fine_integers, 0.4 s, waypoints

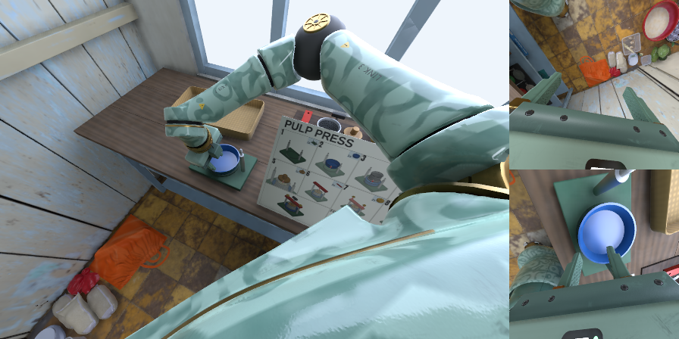R 497 -70 98, 15 -19 -97, 61 -75 24, 44. L 326 554 330, 0 0 -100, 0 100 0, 110. Base. Head -28 58. Camera 152 -31 557, 47 -25 -85, -47 -88 0
49735,-7022,9816,27409,9731,1080,4418,32594,55432,32967,6,-31388,26,11000,0,0,0,-4897,10122

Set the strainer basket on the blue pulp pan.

52899,-20078,13293,27274,12043,919,7216,32616,55369,33002,3,-31387,8,11000,2,-3,4,-4872,10116
